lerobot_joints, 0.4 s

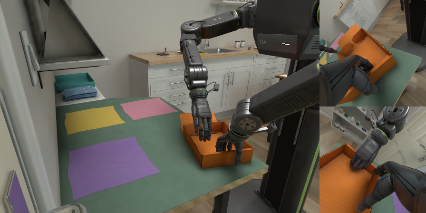R joints 78 11 -114 85 80 -29 -1, 454 94 87, -1 -4 -100, 19 98 -4, 81, tips 12 -11 103, 18 87 105, 3 89 105, -10 90 103, -23 86 87. L joints 78 49 -126 99 -78 29 120, 393 193 22, 2 17 -98, 10 98 18, 39, tips 13 -14 104, 18 -65 105, 3 -66 105, -10 -65 102, -23 -65 92. Torso joints 798. Base. Camera 768 672 435, -24 -90 -37, -97 26 -1
{"right_j1.pos": 78.1, "right_j2.pos": 11.3, "right_j3.pos": -113.6, "right_j4.pos": 84.9, "right_j5.pos": 80.2, "right_j6.pos": -29.0, "right_j7.pos": -1.1, "right_grip.pos": 100, "right_thumb_x.pos": 12.5, "right_thumb_y.pos": -10.7, "right_thumb_z.pos": 103.2, "right_index_x.pos": 17.7, "right_index_y.pos": 87.4, "right_index_z.pos": 104.8, "right_middle_x.pos": 3.1, "right_middle_y.pos": 89.3, "right_middle_z.pos": 104.9, "right_ring_x.pos": -10.4, "right_ring_y.pos": 90.3, "right_ring_z.pos": 102.6, "right_little_x.pos": -23.4, "right_little_y.pos": 86.5, "right_little_z.pos": 86.5, "left_j1.pos": 78.2, "left_j2.pos": 48.7, "left_j3.pos": -126.0, "left_j4.pos": 99.3, "left_j5.pos": -77.6, "left_j6.pos": 29.3, "left_j7.pos": 119.5, "left_grip.pos": 48, "left_thumb_x.pos": 12.9, "left_thumb_y.pos": -14.3, "left_thumb_z.pos": 104.2, "left_index_x.pos": 17.8, "left_index_y.pos": -65.2, "left_index_z.pos": 105.4, "left_middle_x.pos": 3.2, "left_middle_y.pos": -65.7, "left_middle_z.pos": 105.5, "left_ring_x.pos": -10.3, "left_ring_y.pos": -64.8, "left_ring_z.pos": 101.8, "left_little_x.pos": -23.1, "left_little_y.pos": -64.6, "left_little_z.pos": 92.2, "t1.pos": 798.3, "forward.pos": 0.0, "left.pos": 0.0, "turn_left.pos": 0.0}

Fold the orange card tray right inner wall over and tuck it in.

{"right_j1.pos": 80.0, "right_j2.pos": 13.3, "right_j3.pos": -114.7, "right_j4.pos": 87.7, "right_j5.pos": 80.8, "right_j6.pos": -28.5, "right_j7.pos": -0.7, "right_grip.pos": 100, "right_thumb_x.pos": 12.8, "right_thumb_y.pos": -10.5, "right_thumb_z.pos": 103.2, "right_index_x.pos": 18.0, "right_index_y.pos": 88.7, "right_index_z.pos": 104.4, "right_middle_x.pos": 3.0, "right_middle_y.pos": 89.5, "right_middle_z.pos": 104.9, "right_ring_x.pos": -10.4, "right_ring_y.pos": 90.4, "right_ring_z.pos": 102.6, "right_little_x.pos": -23.5, "right_little_y.pos": 87.9, "right_little_z.pos": 86.3, "left_j1.pos": 78.3, "left_j2.pos": 48.7, "left_j3.pos": -126.0, "left_j4.pos": 99.3, "left_j5.pos": -77.5, "left_j6.pos": 29.3, "left_j7.pos": 119.5, "left_grip.pos": 49, "left_thumb_x.pos": 13.0, "left_thumb_y.pos": -13.3, "left_thumb_z.pos": 104.1, "left_index_x.pos": 17.8, "left_index_y.pos": -65.8, "left_index_z.pos": 105.4, "left_middle_x.pos": 3.2, "left_middle_y.pos": -65.0, "left_middle_z.pos": 105.2, "left_ring_x.pos": -10.3, "left_ring_y.pos": -66.0, "left_ring_z.pos": 101.7, "left_little_x.pos": -22.6, "left_little_y.pos": -68.0, "left_little_z.pos": 91.4, "t1.pos": 797.7, "forward.pos": -0.1, "left.pos": 0.1, "turn_left.pos": 0.0}
